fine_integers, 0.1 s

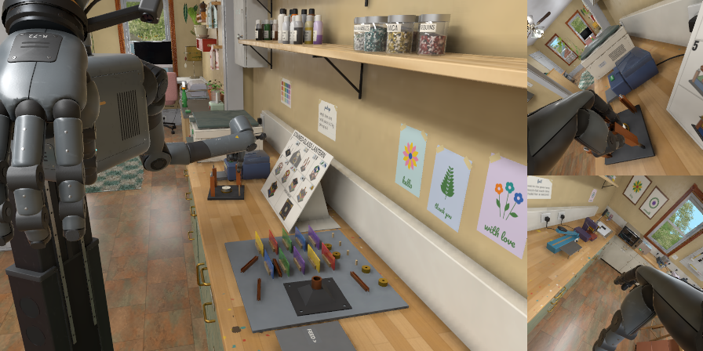R 479 -500 529, -1 0 -100, 50 -87 -1, 96, tips 17 -13 122, 29 106 123, 6 107 125, -18 107 121. L 104 746 135, -3 2 -100, 61 -79 -4, 3, tips 16 -31 123, 24 -58 125, 6 -45 64, -14 -43 57. Base. Camera 740 -762 660, -31 89 -32, 94 33 0
47923,-50042,52934,-30307,-8139,142,9600,1687,-1272,12193,2906,10596,12350,560,10700,12461,-1797,10679,12108,10376,74590,13476,-29415,-10123,381,332,1633,-3142,12337,2442,-5763,12545,560,-4485,6375,-1359,-4321,5660,0,0,0

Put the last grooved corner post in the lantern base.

47876,-49993,52980,-30312,-8140,142,9600,1682,-1266,12195,2905,10593,12350,560,10697,12462,-1797,10676,12109,10253,74644,10268,-29402,-10129,368,0,2004,-4734,11844,2348,-4016,11840,560,-4491,6373,-1351,-4330,5662,-2,4,3
